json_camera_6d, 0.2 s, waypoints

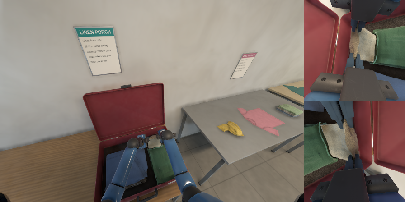R 66 306 885, -17 33 93, -25 -93 28, 8. L -33 327 862, 40 20 89, 18 94 -29, 8. Base. Head 0 38. Camera 916, 0 -79 -62
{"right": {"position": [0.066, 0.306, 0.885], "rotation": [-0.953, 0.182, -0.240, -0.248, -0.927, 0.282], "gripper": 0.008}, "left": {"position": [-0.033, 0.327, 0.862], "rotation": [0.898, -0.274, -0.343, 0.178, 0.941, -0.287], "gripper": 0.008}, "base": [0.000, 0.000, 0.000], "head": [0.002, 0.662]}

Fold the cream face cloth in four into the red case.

{"right": {"position": [0.059, 0.294, 0.902], "rotation": [-0.954, 0.183, -0.240, -0.253, -0.917, 0.307], "gripper": 0.005}, "left": {"position": [-0.040, 0.315, 0.879], "rotation": [0.894, -0.293, -0.338, 0.183, 0.929, -0.320], "gripper": 0.004}, "base": [0.000, 0.000, 0.000], "head": [-0.001, 0.662]}
